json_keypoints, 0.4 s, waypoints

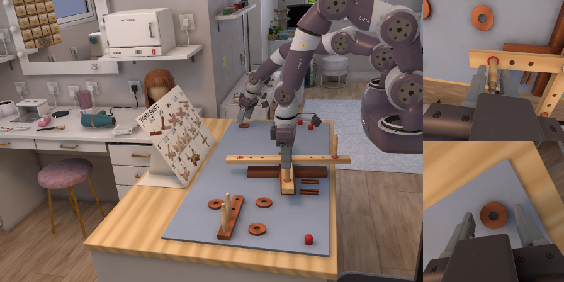R 639 -441 50, 35 -14 -93, -35 -94 1, 66. L 379 176 143, 0 1 -100, 0 -100 -1, 26. Base. Camera 269 1273 703, 28 -88 -40, -96 -26 -8
{"right": {"points": [597.8, -424.6, 161.7, 654.1, -400.7, 49.9, 624.5, -481.0, 50.6]}, "left": {"points": [379.0, 175.5, 263.2, 378.6, 153.2, 143.1, 378.8, 199.0, 143.4]}, "base": [0.0, 0.0, 0.000]}

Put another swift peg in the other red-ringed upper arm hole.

{"right": {"points": [597.3, -424.6, 162.0, 653.7, -400.7, 50.3, 624.0, -481.0, 51.0]}, "left": {"points": [381.7, 180.5, 311.1, 382.1, 157.4, 191.0, 382.2, 204.7, 191.2]}, "base": [0.0, 0.1, 0.001]}
